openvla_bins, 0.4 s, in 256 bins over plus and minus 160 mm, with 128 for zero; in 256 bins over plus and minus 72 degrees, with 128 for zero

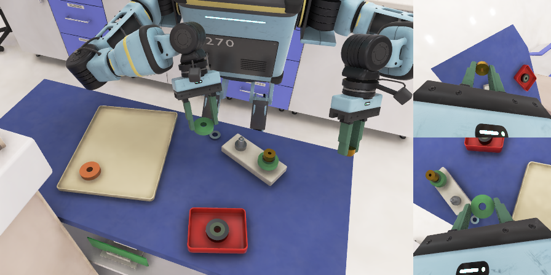R -8 -38 823, 17 93 32, -95 24 -21, 51. L 317 23 726, -2 94 34, -84 16 -51, 27. Base. Camera 697, -1 -67 -74

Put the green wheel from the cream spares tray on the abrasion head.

192 137 132 128 119 118 105 128 128 128 128 128 128 49 128 128 128
